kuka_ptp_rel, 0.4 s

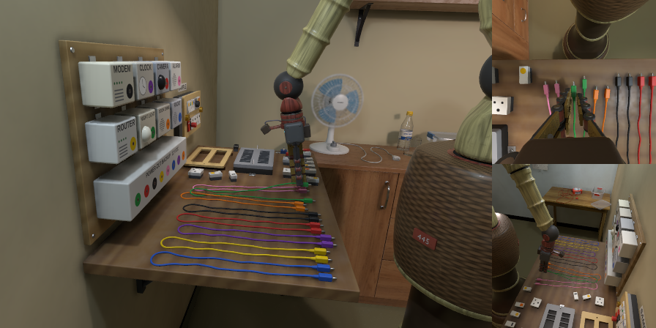R joints 45 19 39 95 -6 37 167, 342 -338 64, -18 9 -98, 45 89 0, 11. Torso joints 316. Base. Camera 859 451 405, -38 -87 -31, -92 38 4

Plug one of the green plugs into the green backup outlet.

PTP_REL {A1 -5.95, A2 -4.85, A3 -5.05, A4 -0.19, A5 -1.52, A6 9.42, A7 -9.60}
GRIP(0.0)
